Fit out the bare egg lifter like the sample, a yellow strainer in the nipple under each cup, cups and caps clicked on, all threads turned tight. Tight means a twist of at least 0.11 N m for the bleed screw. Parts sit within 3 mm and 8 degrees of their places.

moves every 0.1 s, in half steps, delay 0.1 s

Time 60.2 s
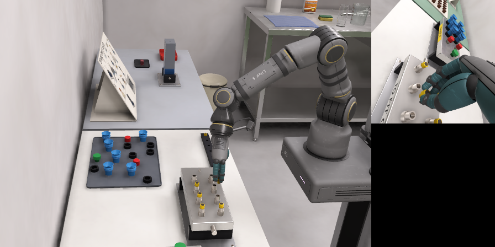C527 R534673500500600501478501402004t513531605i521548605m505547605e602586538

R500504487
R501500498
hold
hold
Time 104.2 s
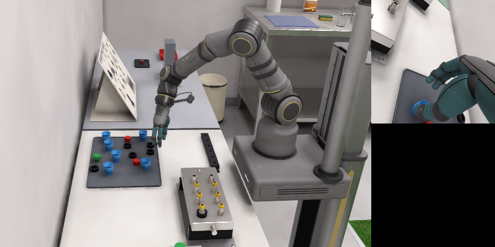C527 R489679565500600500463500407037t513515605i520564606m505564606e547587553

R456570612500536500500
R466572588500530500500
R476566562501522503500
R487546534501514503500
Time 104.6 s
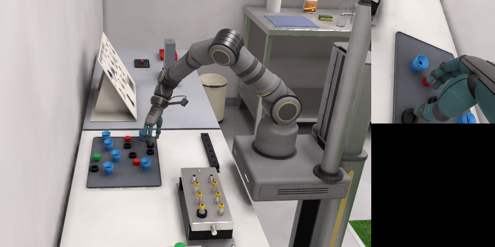C527 R482690584501600499445500417037t513515605i520564606m505564606e535597560

hold
hold
hold
hold
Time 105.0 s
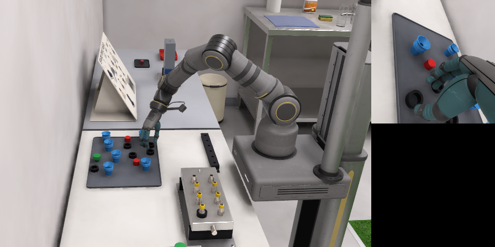C527 R480696588500600500440500420037t513515605i520564606m505564606e532601563

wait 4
R500512500
R500526500
R500536500
R500538500t500504500i500495500m500497500
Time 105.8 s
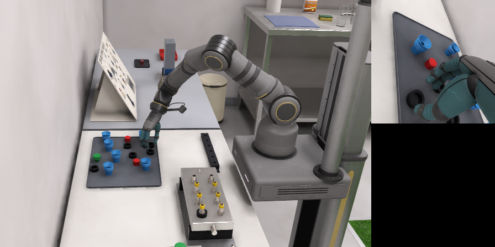C527 R480697588500600500440500420037t513515605i520564606m505564606e532602563

R500530500t500506500i500493500m500494500
R500522500i500493500
Rt500505500i500493500m500494500
Rt500504500i500493500m500494500
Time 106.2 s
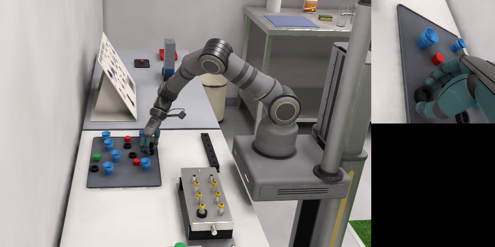C527 R480703588500600500440500420027t513519605i520558606m505560606e529605564

Rt500504500i500493500m500494500
Rt500504499i499496499m500498499
Rt501512497i499495498m500496498
Rt501519494i498492496m500493496
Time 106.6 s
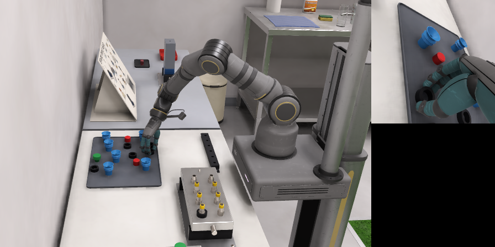C527 R480703588500600500440500420022t513520605i521553606m505556606e529605564

Rt502520493i498491496m500492496
Rt502520494i498489497m500491497
R501488496500498500500
R504466493500494500500m499490497
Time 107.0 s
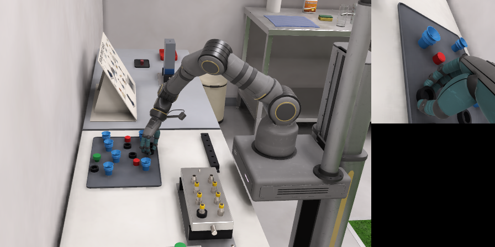C527 R480703588500600500440500420020t513523604i520554605m506556605e529605564

R512438475500486500500
R523414453500476500500
R538406428500468500500
R548410408501464498500
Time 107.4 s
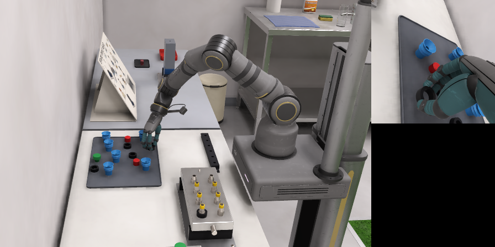C527 R482695585499600500445500416019t513522604i520553606m505555605e533600561

R554422396501462498500
R559436387501460498500
R561446381498460499500
R564454378498460499500
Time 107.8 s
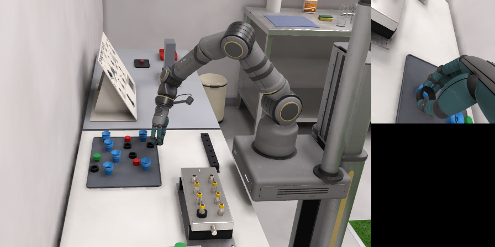C527 R490682569500600501463501407019t513522604i520553606m505555605e546588555

R564462378498460499500
R565468376499460497500
R565472376499460497500
R565476374501460498500
